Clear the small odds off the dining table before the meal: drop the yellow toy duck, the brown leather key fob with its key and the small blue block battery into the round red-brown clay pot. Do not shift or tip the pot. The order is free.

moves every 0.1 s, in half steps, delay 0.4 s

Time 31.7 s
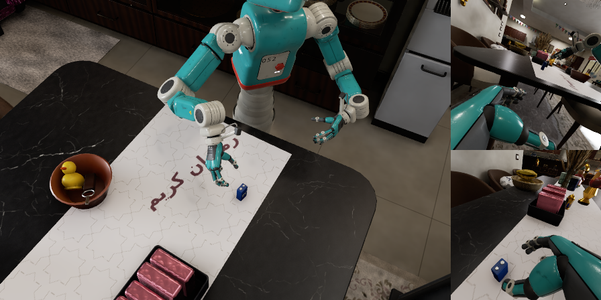C553 R509724397561576478451514414045t510503582i515558583m504558582r494527544l486526540e469721458 L575749457403525504505503600063t510508581i514431582m503430583r492430580l481431568e601746523

R520540486502494499500
R519534487
R515526488500498500500
R509520490
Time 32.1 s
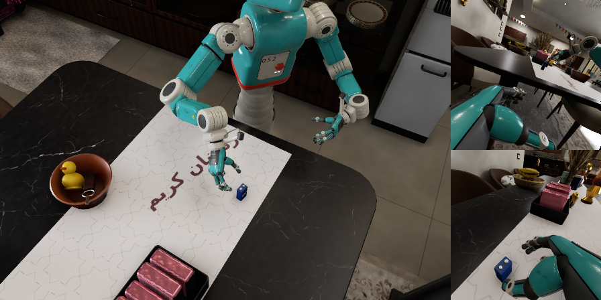C553 R512730396561576478452514413045t510503582i515558583m504558582r494527544l486526540e471724457 L575749457403525504505503600063t510508581i514431582m503430583r492430580l481431568e601746523

R504514492
hold
hold
R500504496
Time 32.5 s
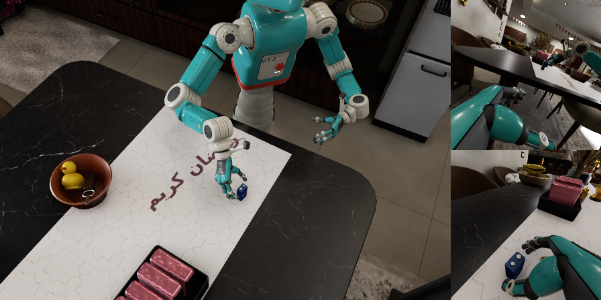C553 R516736394562576480454514412045t510503582i515558583m504558582r494527544l486526540e474727457 L575749457403525504505503600063t510508581i514431582m503430583r492430580l481431568e601746523

hold
Rt500506500i500495500m500495500
R498504494
Rt500506500m500495500
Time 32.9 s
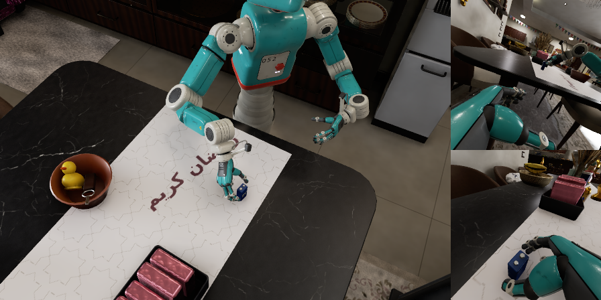C553 R516736394562576480454514412045t510503582i515558583m504558582r494527544l486526540e474727457 L575749457403525504505503600063t510508581i514431582m503430583r492430580l481431568e601746523

Rt500505500i500495500m500495500
Rt500505500i500495500m500495500
Ri500495500m500495500
Rt500504500i500495500m500495500
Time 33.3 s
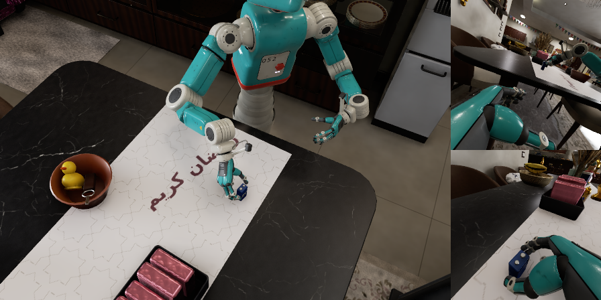C553 R516736394562576480454514412036t510508582i515554583m504554582r494527544l486526540e474727457 L575749457403525504505503600063t510508581i514431582m503430583r492430580l481431568e601746523

Rt500504500i500495500m500495500
Rt500504500i500494500m500495500
Rt500503500i500498500m500499500
Rt501511498i499496499m500497499r500500499l500500499
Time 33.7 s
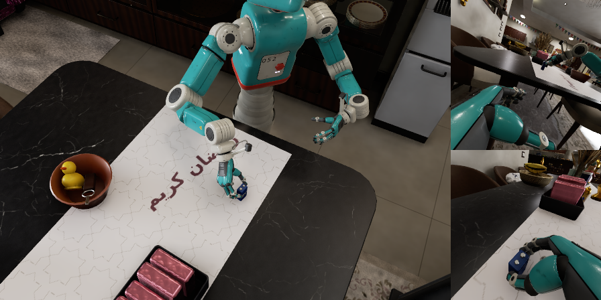C553 R516736394562576480454514412026t510512582i515549583m504548582r494527544l486526540e474727457 L575749457403525504505503600063t510508581i514431582m503430583r492430580l481431568e601746523

Rt502518495i499493497m499494497r500500498l500500498
R496494495t502519494i499491497m499492496
R492474495t502519494i499489497m499490496r500500498l501500498
R487458494t501518495r500500498
